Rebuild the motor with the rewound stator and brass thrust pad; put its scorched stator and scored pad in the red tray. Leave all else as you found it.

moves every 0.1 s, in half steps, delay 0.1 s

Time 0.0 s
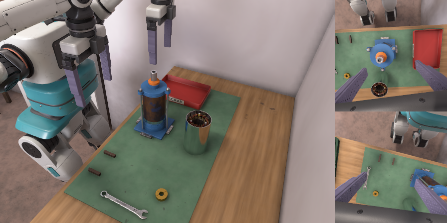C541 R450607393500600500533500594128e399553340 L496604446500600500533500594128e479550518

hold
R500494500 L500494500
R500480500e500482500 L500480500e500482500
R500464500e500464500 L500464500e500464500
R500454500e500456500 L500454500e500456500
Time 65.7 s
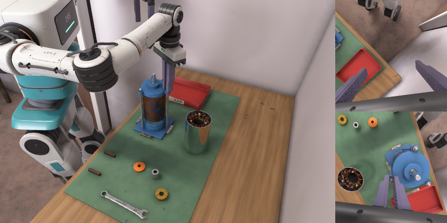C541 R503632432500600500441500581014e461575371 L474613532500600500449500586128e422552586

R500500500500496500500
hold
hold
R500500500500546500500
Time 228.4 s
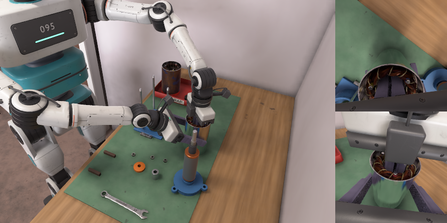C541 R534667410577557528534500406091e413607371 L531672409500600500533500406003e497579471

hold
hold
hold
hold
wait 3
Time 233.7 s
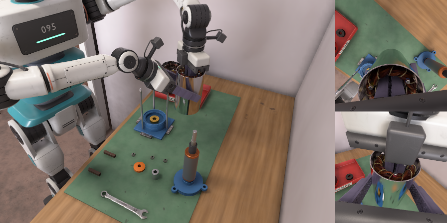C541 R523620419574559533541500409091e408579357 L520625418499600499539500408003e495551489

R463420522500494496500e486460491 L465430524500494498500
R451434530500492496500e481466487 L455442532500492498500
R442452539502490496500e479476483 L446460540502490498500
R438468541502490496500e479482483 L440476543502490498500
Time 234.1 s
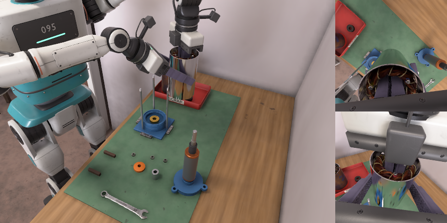C541 R516608423572559536545500411091e405571355 L513613422499600499543500410003e492545495

R436478541502490496500e481488485 L438486545502490498500
R436480541502488498500e481490485 L438488545500488500500
R438480541502488498500e485492489 L440488543500488500500
R442480537502490498500e485492489 L444488541502490500500
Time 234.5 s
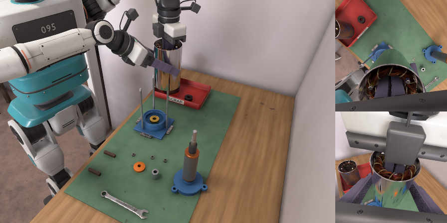C541 R503606432569559542552500415091e401569352 L501611431500600499551499414003e491542506

R451480530502492498500e488494491 L453488532502492500500
R463480520502494498500e492496494 L465488524
R478480511e494496496 L481490515502498498500
Re496496498
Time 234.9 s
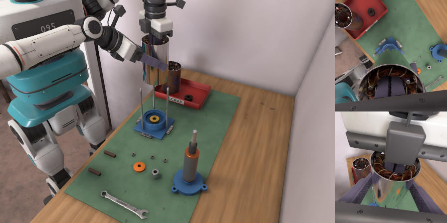C541 R493606439567559546557500418091e399568351 L491611438499600499556500417003e489540513

R496482498 L498490502
hold
hold
hold
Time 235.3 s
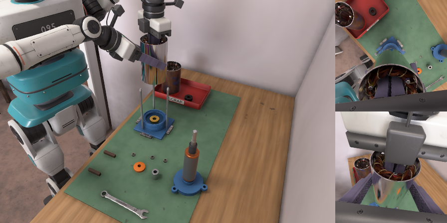C541 R493606440566559547557500418091e399568350 L491611438499600500556500417003e489540514

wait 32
R494492500 L496500504500500498500
R492502500 L494512504
R494512500e500510498 L496520504
R496514498e500512498 L498524504
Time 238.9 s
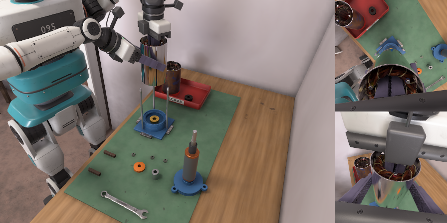C541 R492609440566559546557500418091e399569350 L490613438499600499556500417003e489541514

R494520498e500520496 L498528502
R494524500e500522496 L496534504
R494532498e500528496 L496540502
R496540498e498530494 L496550504
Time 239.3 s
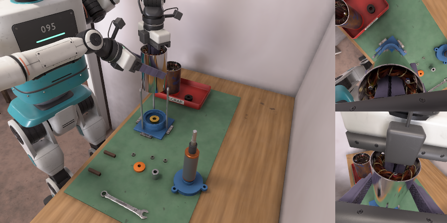C541 R492617440566559546557500418091e400574350 L490622438500600499556500417003e491544513

R496544498e500538498 L498554502e508510498
R496544500e500542498 L496554504e518534493
R494542500e498542498 L496552504e520538493
R494544500e498542500 L496554504e516530489
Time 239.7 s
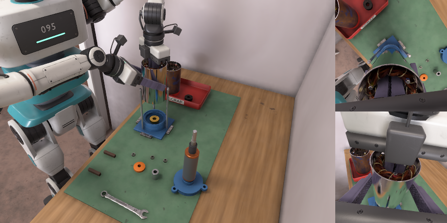C541 R492630440566559546557500418091e401583350 L491635438500600499556500417003e494549512

R496544498e498542500 L496554502e514528489
R494542498e496540502 L496552504e516538493
R494532500e496532502 L496542504e514536495
R494518500e496524502 L496528504e508520496
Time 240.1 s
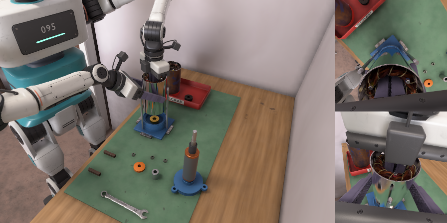C541 R492644440566559546557500418091e400593350 L490649438499600499556500417003e498557509

R494502500e498508500 L496512504
Re498500498
Re498496498
hold
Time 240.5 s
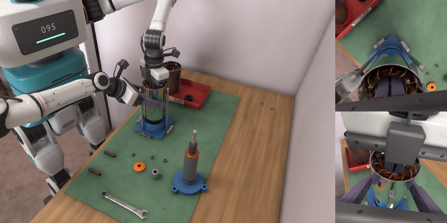C541 R492649440566559546557500418091e400597351 L490654438499600499556500417003e499560509

hold
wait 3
R494480500502500496500
Re498496498
hold
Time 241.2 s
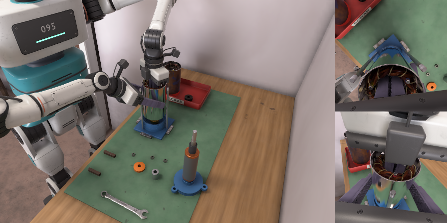C541 R492649440566559546557500418091e400597351 L490654438499600499556500417003e499560509

hold
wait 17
R496486500 L498498504
R496494500 L498504506
R496498502 L498510506
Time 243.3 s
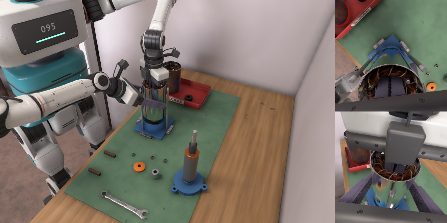C541 R492650440567559546557500418091e400597351 L490655438500600499556499417003e499560509

R494500500e498512502 L496512506
R494500500e498512502 L496512504
R494500500e496512500 L496512504
R496498500e496510500 L496510504
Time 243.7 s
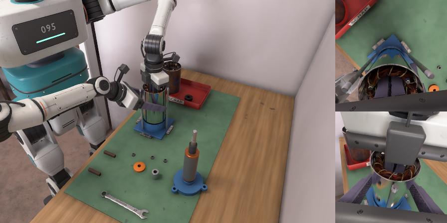C541 R492654440567559546557500418091e400600352 L490659438500600499556500417003e500562508

R494496500e496510500 L496510506e504512500
Re498504500 Le502512502
hold
R496486500
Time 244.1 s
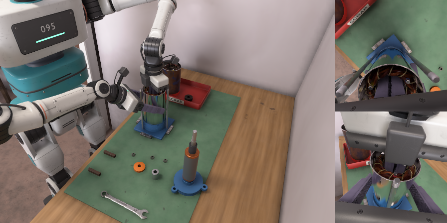C541 R492656440567558547557500418091e399602352 L490661438500600500556500417003e500564507

hold
hold
hold
hold
hold
L498500506500500500500
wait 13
R498496502500500498534 L498500506500500500495
hold
hold
hold
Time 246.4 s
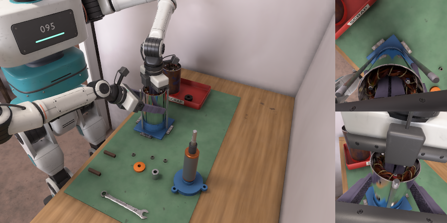C541 R493654440567557547557500418106e399602352 L491661438500600500556500417000e500564507

R498508500 L496504502
hold
hold
hold
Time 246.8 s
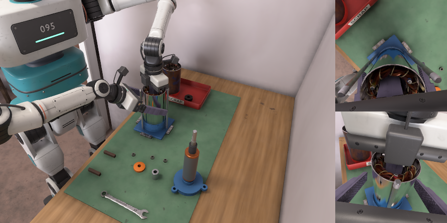C541 R492655440567557547557500418125e399603352 L490661439500600500556500417000e500564507

hold
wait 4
R483484489 L500474502
R465470476e473472467 L500448502
R453458468 L498430502
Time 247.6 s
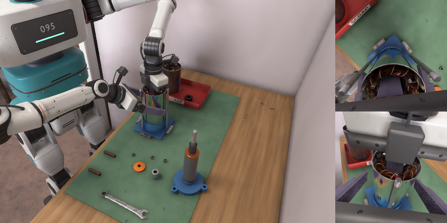C541 R491654439567558547557500418125e398602351 L490659439500600500556500417000e500564508

R448456466 L498426502
R446454464 L498422502
R446456460500500502493 L500424500e489468513
R453464440496506506500e444440464 L502430500500506500500e488470511
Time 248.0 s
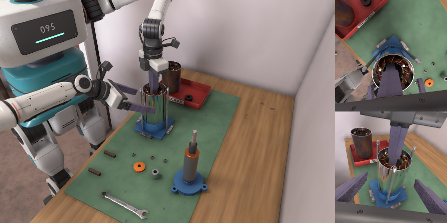C541 R480645431568557546557499418125e388595342 L490643439500600500556500417000e498558512

R460472418493512512485 L502438502500514500500
R464478404491516518500 L504456508500524500500
R467482397491518520485 L507472512500532500500
R467484395489520521500e443442487 L507482514502534500500
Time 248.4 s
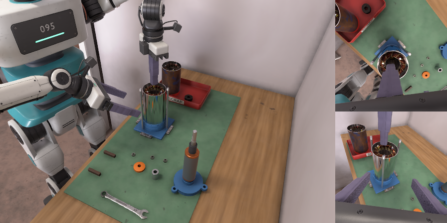C541 R470638415566564538550500413110e375582335 L490630440500600499547499412000e496554515

R467484395489520521492e441448489 L507484512502534500500
R467482393491520520500e446460494 L507484512500536500500
R465482393493520520492e446468496 L507484512500536500500
R465482397493520522500 L505484512500536500500
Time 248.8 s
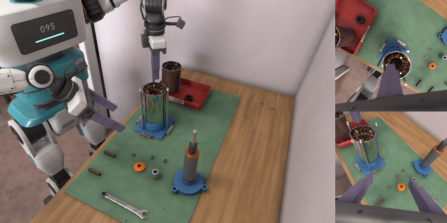C541 R463634391560576524536500407094e362571332 L492626443500600500522500402000e495554518

R465482397493520522492 L505484512500536500500
R465480395493520522500 L507484514500536500500
R465480395495520522492 L507484514500536500500
R465480397495520522500 L505484512500536500500
